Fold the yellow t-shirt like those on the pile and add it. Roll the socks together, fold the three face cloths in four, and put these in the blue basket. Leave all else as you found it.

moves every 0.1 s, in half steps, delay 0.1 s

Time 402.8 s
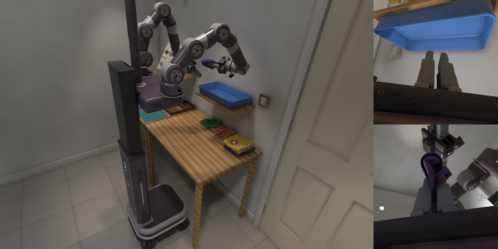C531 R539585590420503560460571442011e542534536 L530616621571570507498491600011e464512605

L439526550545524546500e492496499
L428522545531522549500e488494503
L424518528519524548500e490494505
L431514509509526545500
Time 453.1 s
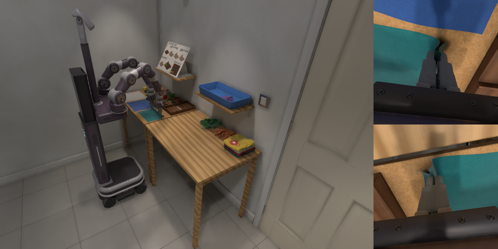C531 R442732687499600504416501446002e419614658 L418730729502600497584500554008e382615715

R457500470498500502500 L453500473
R459508472 L455506472
R463522474 L459520474500500502500
R470532479 L468530481
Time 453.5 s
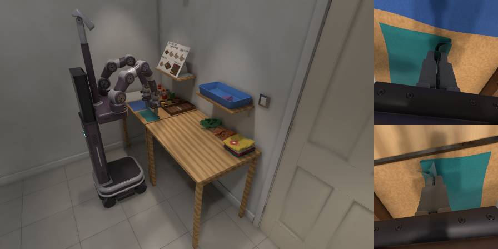C531 R433732681498600503416500446002e415611657 L408730723502600497584500554008e378611712

R480532486 L479530488
R489524493 L487524493
R496512496
hold
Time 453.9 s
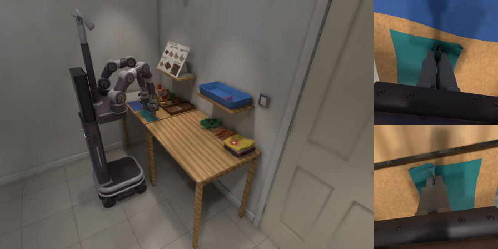C531 R429738678497600503416499446002e415614659 L404737720501600497584501554008e380615712

L500500500
L500500500
R500504498500500500517 L498498500502500500510
R498502496 L496496498
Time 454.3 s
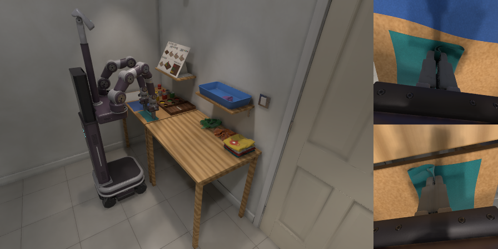C531 R429738678497600503416500446002e416614659 L404737720501600496584501554008e380615712

R496500496500500500514 L496496496
R491496495 L491496495498500502503
R487496493498500502506 L489494493498498502509
R481496490496500504500 L483494490498498504500
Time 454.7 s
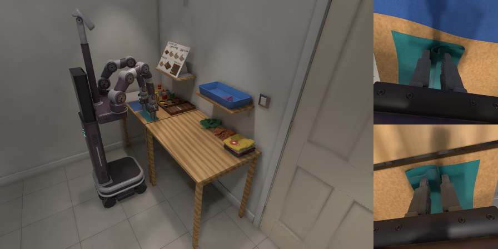C531 R428738677497600503416499446022e415614659 L403737719501600497584501554021e379614712

R476496484495500507506 L476494484497500506506
R474496482495500509500 L474496482495500509500
R472498483495500509503 L474496484495500509503
R472498483495500509500 L474498484495500509500
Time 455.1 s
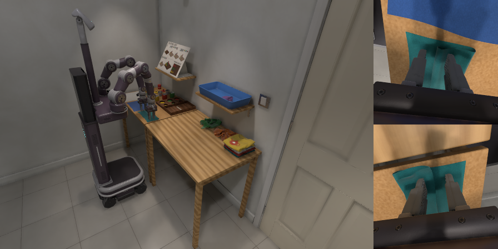C531 R423737674493600500416494446034e414613659 L398736717497600494584506554033e379613711

R474498482495500509500 L474498482495500509500
R474500482495500509500 L474500482495500509500
R476500484495500507500 L474500482495500509500
R481500488497500506500 L479500486495500507500
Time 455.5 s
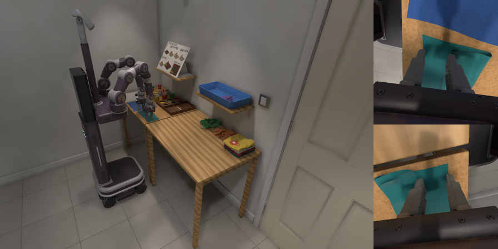C531 R417737671486599496417486447037e414613659 L393736713490599491583513554036e379613710

R487500491498500504500 L487500491
L493500495
hold
hold
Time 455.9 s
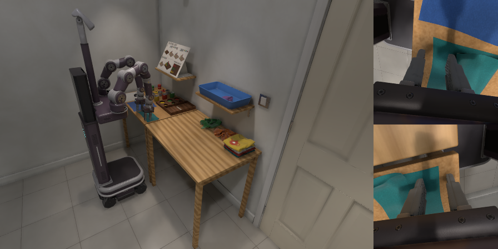C531 R415737669484598494417483447037e413613659 L390736711487599488583517554036e378613710

L498498500
hold
R502492502498500500500 L502492502
R509484507498500502500 L507486505498500502500
R520480516 L513482511
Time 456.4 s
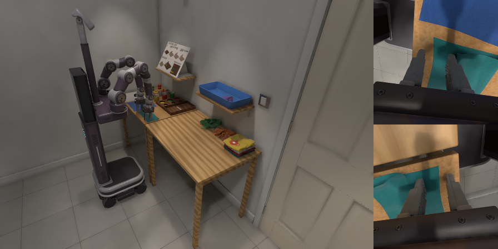C531 R415737669483598493417483447037e413613659 L390735711487599488583517553036e378613710

R530480523498500502500 L522482516498502502500
R539484530498500502500 L526488518498502502500
R542492534498500502500 L528494519498500502500
R537498530 L526500518498500502500
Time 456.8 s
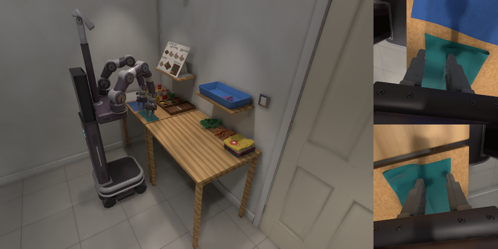C531 R422733674482598492417480447037e415612659 L394732715485598487583520552036e378612712

R530504523500500502500 L520506514
R517512512 L513512509
R506518503 L506516503
R502512500 L500512500
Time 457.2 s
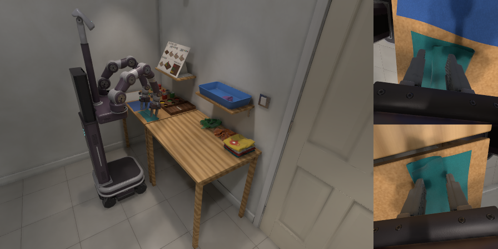C531 R428734680480598492418478447037e418616660 L399734718484598486583521552036e381615714

R500504500
hold
hold
hold
hold
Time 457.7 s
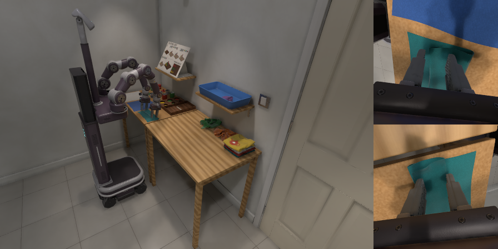C531 R429736680480598492418479447037e419618661 L399735718484598486583521552036e381617714

R498500498
L498500498
R498500498
L498500498
R498502500
L500500500
R498500498 L498502498
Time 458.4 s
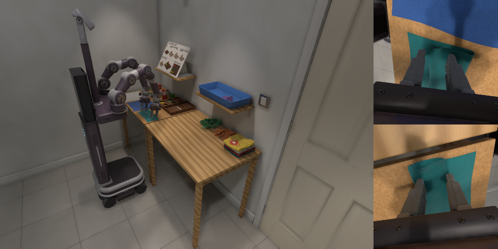C531 R428737680480598492418479447037e419618661 L399736718484598486583521552036e381617714

R493500493 L494500497
R487500489 L489500493
R485500489 L489500493
R485500487 L487500493
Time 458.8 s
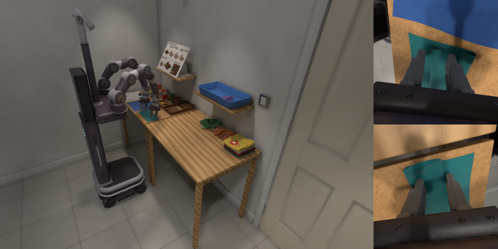C531 R427737679480598492418479447037e419618661 L398736718484598486583521552036e381617714

R485500487 L487500493
R485500487 L489500493
R485500487 L489498493
R485500489 L487498493
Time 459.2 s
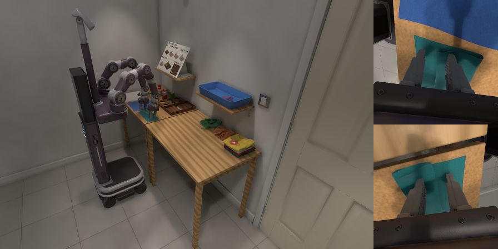C531 R424737676480598492418479447037e418617660 L396736716484598486583521552036e381616714

R485500489 L487500493
R487500489 L489500493
R491500493 L493500495
hold
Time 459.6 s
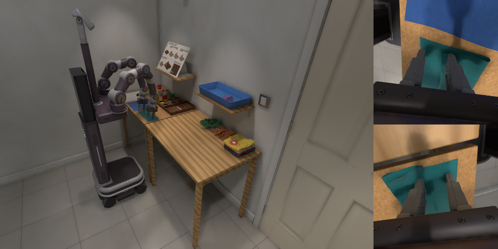C531 R421738674480598492418479447037e417616660 L394737715484598486583521552036e380616713

hold
hold
R500490500 L500492500
R504484504 L502486502
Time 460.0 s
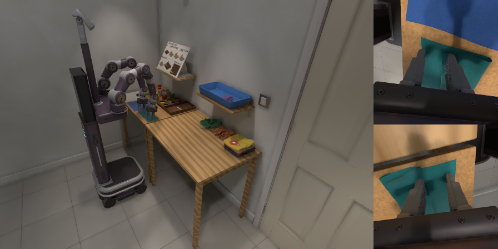C531 R421738674480598492418479447037e416616660 L394737715484598486583521552036e380616713

R517482512498500498500 L509486505
R528484521 L515492509
R528494523 L517500510
R524506518 L515504509
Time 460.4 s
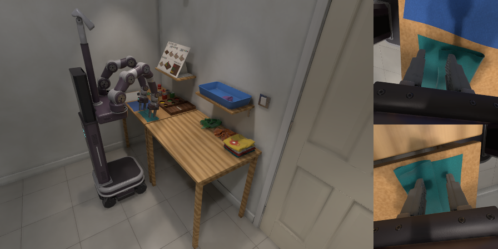C531 R425734677481598491418479448037e417615660 L396735716484598486583521552036e380615713

R515514509 L508508503
R504518502 L502510500
R500512500 L498506498
hold
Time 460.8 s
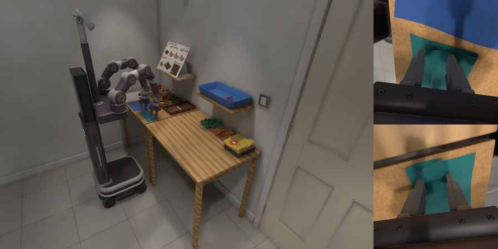C531 R428738679481598491418479448037e419619661 L398737717484598486583521552036e381617714

hold
hold
R500500498 L500500500
hold
R498502498 L498502498
